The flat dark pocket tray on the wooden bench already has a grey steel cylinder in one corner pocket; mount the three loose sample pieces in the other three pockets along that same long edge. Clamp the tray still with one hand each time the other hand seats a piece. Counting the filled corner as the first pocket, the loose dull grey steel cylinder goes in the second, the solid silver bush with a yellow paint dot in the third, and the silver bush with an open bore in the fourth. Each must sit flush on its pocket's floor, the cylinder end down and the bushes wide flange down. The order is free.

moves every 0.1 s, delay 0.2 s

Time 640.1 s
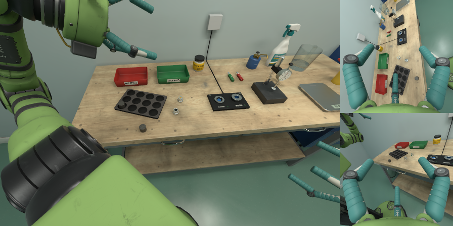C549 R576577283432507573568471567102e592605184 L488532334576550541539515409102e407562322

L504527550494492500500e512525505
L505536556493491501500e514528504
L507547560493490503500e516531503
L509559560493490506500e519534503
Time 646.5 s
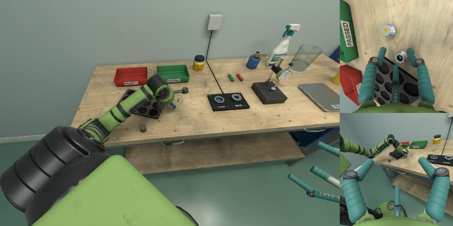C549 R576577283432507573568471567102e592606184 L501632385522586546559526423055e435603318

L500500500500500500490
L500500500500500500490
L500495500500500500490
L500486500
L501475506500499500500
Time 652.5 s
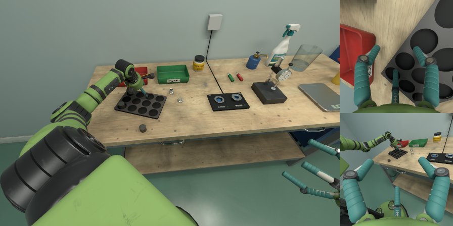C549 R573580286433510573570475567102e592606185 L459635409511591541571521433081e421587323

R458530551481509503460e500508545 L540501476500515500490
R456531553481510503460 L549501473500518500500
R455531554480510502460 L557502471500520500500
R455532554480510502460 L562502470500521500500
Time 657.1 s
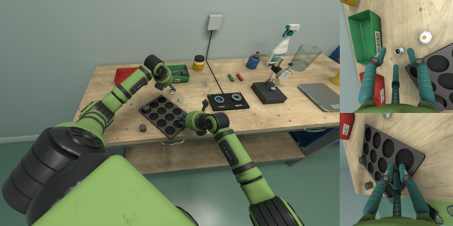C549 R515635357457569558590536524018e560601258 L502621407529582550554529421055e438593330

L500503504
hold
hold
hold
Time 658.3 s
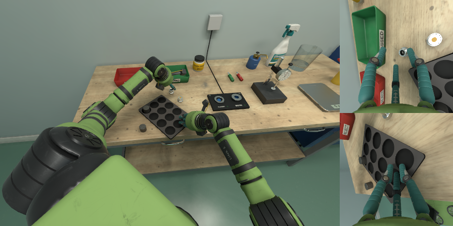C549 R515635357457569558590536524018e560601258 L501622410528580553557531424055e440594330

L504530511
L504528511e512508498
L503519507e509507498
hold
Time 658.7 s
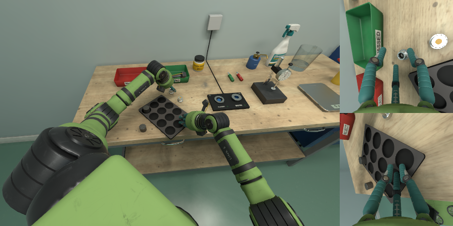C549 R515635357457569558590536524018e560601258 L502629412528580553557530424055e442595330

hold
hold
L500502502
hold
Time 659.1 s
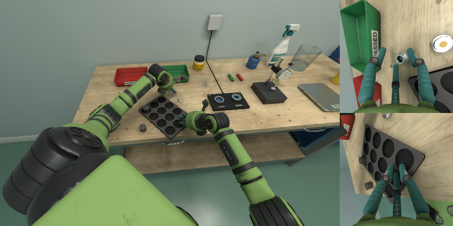C549 R515635357457569558590536524018e560601258 L503632413528580553557531424055e444596329

R501508500498500499491 L500502502499500500460
R501508500498500499491 L500501502499500500460
R501508500498500499492 L500501501499500500460
R500507499498501500495 L500501501500500500471
R500507499499501500495
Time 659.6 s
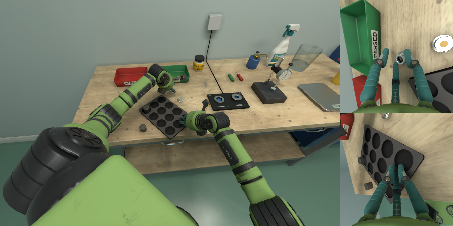C549 R516635357458570558590535524010e560601258 L503632413528580553557530424029e444596329

R500507499499501500495
L500499500
L500491500
L499480499500501500500
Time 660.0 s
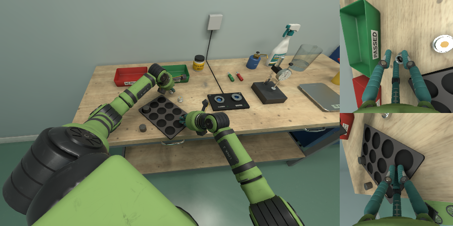C549 R515635357457570558590535524009e560601258 L503632413528580553557530424028e444596329

L499471489500505500500
L499468475500511500500
L499474457500516500500
L499483444499520500500
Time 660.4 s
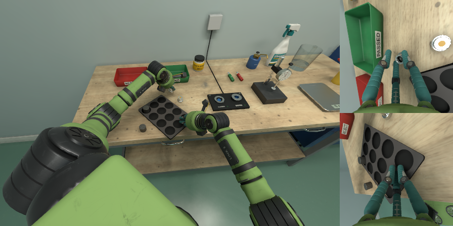C549 R515635357457570558590535525009e560601257 L503627412529580553556530423028e443595329

L499491435499522500500e456497478
L499497431499523500500
L499500429499524500500
L499501428499524500500
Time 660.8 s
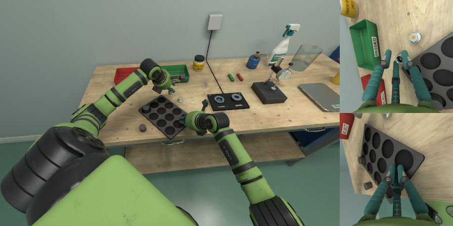C549 R515635357457570558590535525009e560601258 L502620395540580546539530413028e427593324

L499501428499524500500
L499501428499524500500
L500502429499524500500e471493474
L500504431499523500500
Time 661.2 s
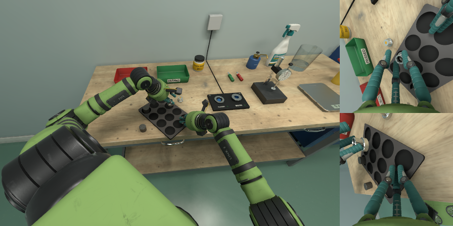C549 R515635357457570558590535525009e560601258 L502620375549580536519530407028e417591318

L500509439500521500500
L499513449500518500500
L499517465500514500500
L499517478499510500500
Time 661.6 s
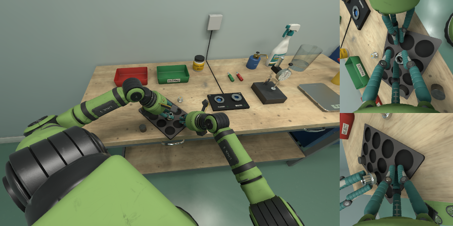C549 R515635357457570558590535525009e560601258 L502621354556580523496530405028e409589310

L500513490499506500500
hold
hold
hold
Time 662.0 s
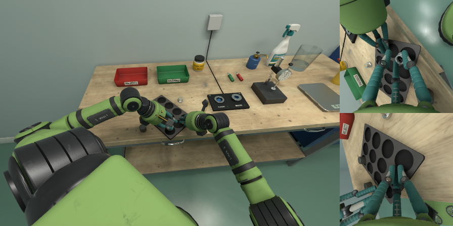C549 R515635357457570558590535525009e560601258 L501626344558580515483530406028e406590305

hold
hold
hold
L500500500
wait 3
L499506500
L499512499500501500500
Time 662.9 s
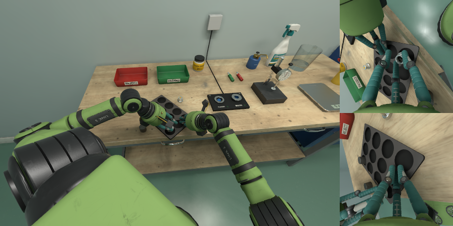C549 R515635357457570558590535525009e560601257 L502627344558580514482530406028e406590305

L499515499
L500514500
L500509501
hold
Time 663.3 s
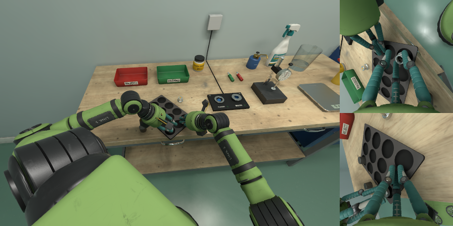C549 R515635357457570558590535525009e560601257 L501629343558580514482530406028e406590304

L500502501
hold
hold
hold
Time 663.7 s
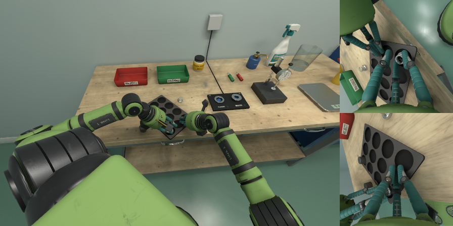C549 R515635357457570558590535525009e560601257 L501631343558580514482530406028e406591303

L500501501500500500515
L500501501500500500514
hold
hold
L500496501
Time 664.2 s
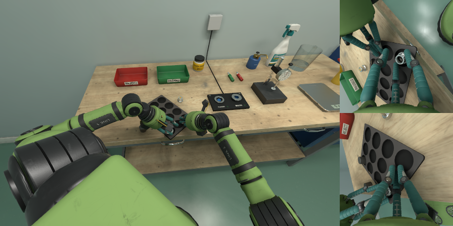C549 R515635357457570558590535525009e560601258 L501632344558580514482530406043e406591303

L500487501
L494478501500498500500
L483472502500495501500
L468474502500491501500
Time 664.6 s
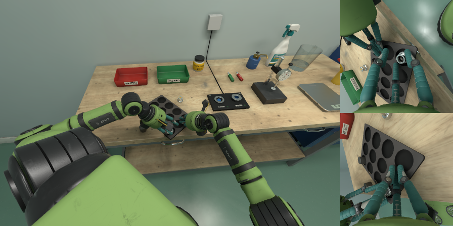C549 R515635357457570558590535525009e560601258 L501629344558580514482530406042e406591303

L454480503499488502500
L444488504499486502522
L439495505499486503500
L440499505499486503500
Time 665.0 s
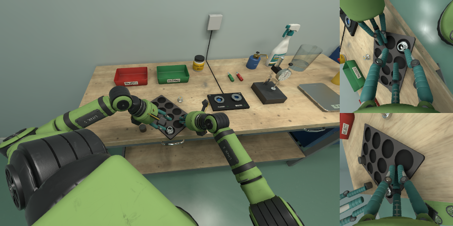C549 R515635357457570558590535525009e560601258 L492621344556581519490530405042e402588299

L446502504499488503500
L456504503499490502500
L468506503499492502500
L479506503
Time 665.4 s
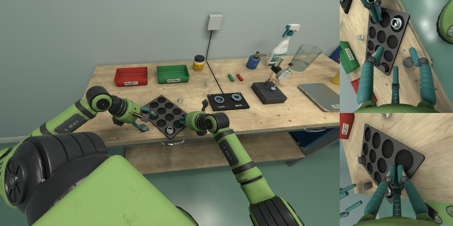C549 R515635357457570558590535525009e560601258 L474620345551582526503529404064e398589283

L489505502
hold
hold
hold
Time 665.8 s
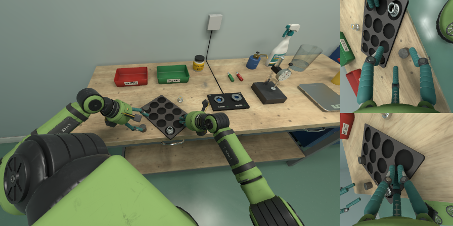C549 R515635357457570558590535525009e560601258 L468622346549583528508528404064e397589277

hold
L502512503
L504523504500499500500
L505529505
L505527505
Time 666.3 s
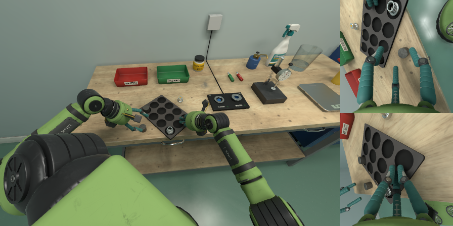C549 R515635357457570558590535525009e560601258 L468624346548583528508528404064e397589276

L504518504
L502510502
hold
hold
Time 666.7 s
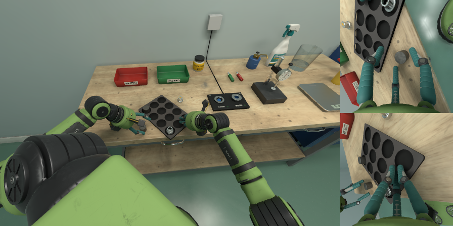C549 R515635357457570558590535525009e560601257 L469631347548583529509528404064e399592276

hold
L500501501499500500460
L500501501499500500460
L500501501500500500460
L500500501500500500460
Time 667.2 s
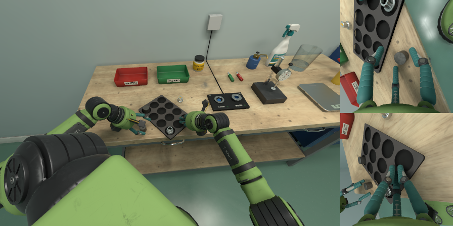C549 R515635357457570558590535525009e560601258 L469632347548583529509528404063e399592276

L500500501500500500490
L500500501500500500490
L500499501500500500490
L500489501
L501478503500499500500
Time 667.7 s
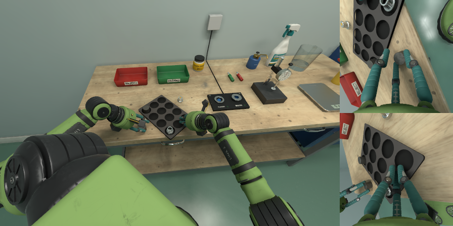C549 R515635357457570558590535525009e560601257 L469632347548583529509528404038e399592276

L506469511500493500500
L512467521500487500500
L520475535500481500500
L525486543500477500500
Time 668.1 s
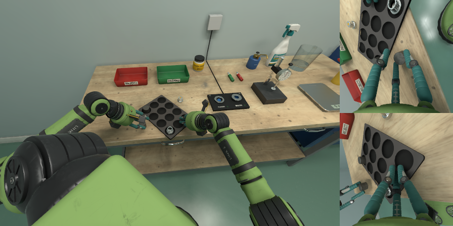C549 R515635357457570558590535525009e561601258 L470625349547583530512528405038e398591278

L525500544500477499500
L522509539500479499500
L515515528501484499500
L509516517501488500500
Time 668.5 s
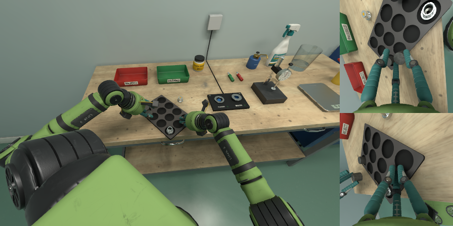C549 R515635357457570558590535525009e560601257 L477621361538583540534528410038e402591294

L504512508
hold
L501503501
hold
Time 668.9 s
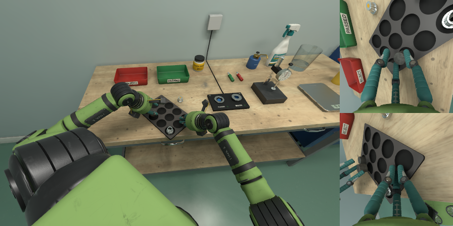C549 R515635357457570558590535525009e560601257 L480626366533583545545528415038e406593300

hold
hold
L499507499
L499513498499499500500
L498516498
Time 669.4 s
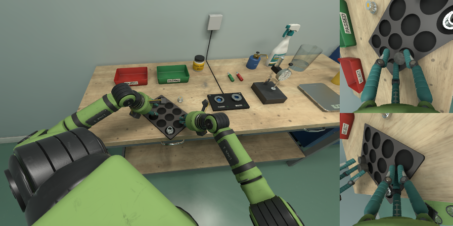C549 R515635357457570558590535525009e560601258 L481626366533583545545528415038e406593300

L499514500
L500510500
hold
hold
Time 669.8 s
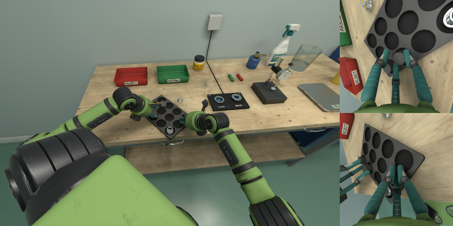C549 R515635357457570558590535525009e560601257 L480631366533583545546528416038e407595298

hold
L500502501500500499515
L500502501500500499514
hold
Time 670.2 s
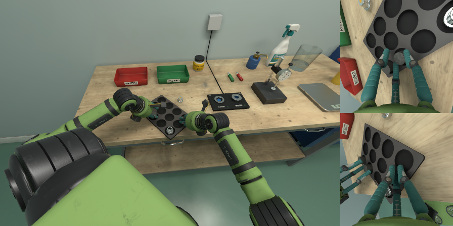C549 R515635357457570558590535525009e560601258 L480631366532583545546528416038e407595298

hold
L500498501
L500489501
L502479503
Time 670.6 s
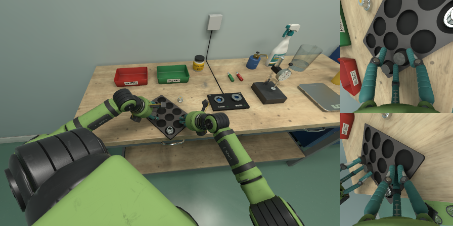C549 R515635357457570558590535525009e560601258 L480631366533583545546528416052e407595298

L514472513500497500500
L527473524500493500500
L540480534500490500500e530485560
L546488541500488500503e542491559
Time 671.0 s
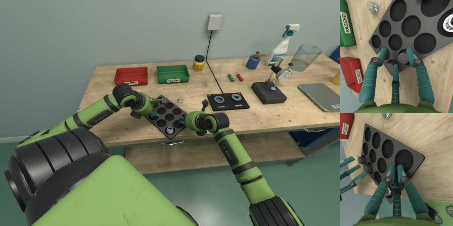C549 R516635357457570558590535525009e561601258 L483625367533583546547528416052e407594301

L549493545500487500500e556503552
L552496547501487500500
L552498545501488500500
L549500540501489500500
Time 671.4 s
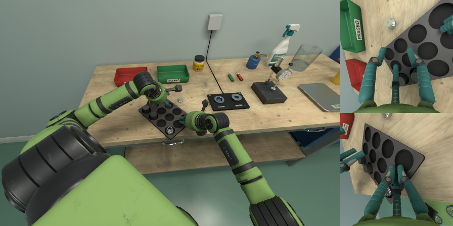C549 R515635357457570558590535525009e561601257 L498621381525583550559528424055e425593321

L540503531501491499500
L530505522501494499500
L518506513501496499500
hold
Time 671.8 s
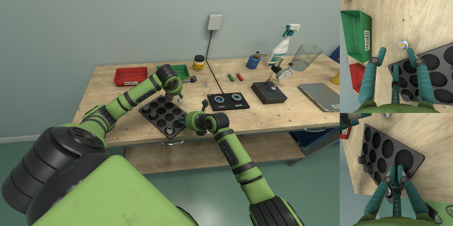C549 R515635357457570558590535525009e560601257 L510621391520583553567528431055e440596328

L504503503
hold
hold
hold
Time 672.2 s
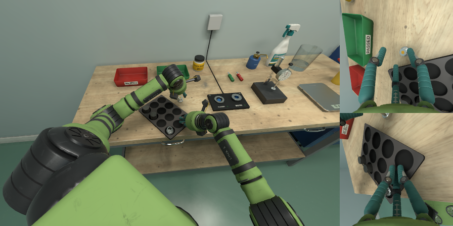C549 R515635357457570558590535525009e560601258 L514622394519582554568528433055e446597329

L502513504
L504523507
L505530508
L505527508
L503519505
